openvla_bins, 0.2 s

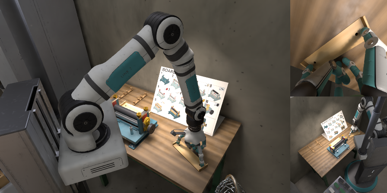R 242 270 1033, 9 83 55, 85 -35 38, 27, tips 0 28 100, 87 -26 145, 11 15 147, -11 15 146, -88 -26 145. Base. Camera 841, -9 -83 -56

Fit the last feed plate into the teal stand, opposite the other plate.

128 128 128 128 128 128 44 128 128 128 128 128 128 128 128 128 128 128 128 128 129 128 128 128 128
